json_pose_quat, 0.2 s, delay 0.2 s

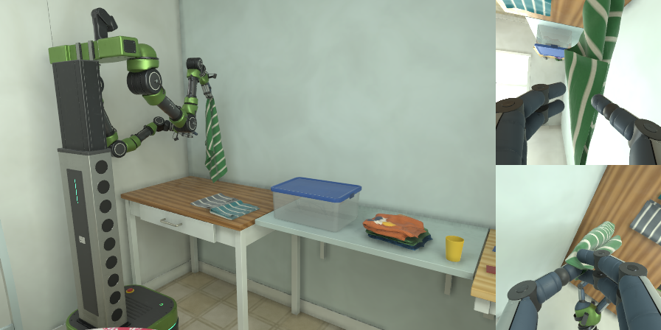R 662 -125 1381, 40 -5 -91, -83 -44 -34, 0, tips 0 -3 140, 12 7 145, -12 4 144. L 628 1 1148, 13 -95 -29, 99 14 0, 30, tips 0 24 145, 12 -23 147, -12 -23 146. Base. Camera -1059 -1561 1400, 81 55 -20, 56 -83 -2
{"right": {"position": [0.662, -0.125, 1.381], "rotation": [0.089, -0.828, 0.521, -0.188], "gripper": 0.000, "thumb": [0.000, -0.003, 0.140], "index": [0.012, 0.007, 0.145], "middle": [-0.012, 0.004, 0.144]}, "left": {"position": [0.628, 0.001, 1.148], "rotation": [0.448, 0.526, 0.608, -0.391], "gripper": 0.030, "thumb": [0.000, 0.024, 0.145], "index": [0.012, -0.023, 0.147], "middle": [-0.012, -0.023, 0.146]}, "base": [0.000, 0.000, 0.000]}

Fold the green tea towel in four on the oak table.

{"right": {"position": [0.662, -0.125, 1.356], "rotation": [0.065, -0.881, 0.423, -0.201], "thumb": [0.000, 0.011, 0.133], "index": [0.012, -0.009, 0.137], "middle": [-0.012, -0.008, 0.137]}, "left": {"position": [0.633, 0.004, 1.127], "middle": [-0.012, -0.023, 0.147]}}
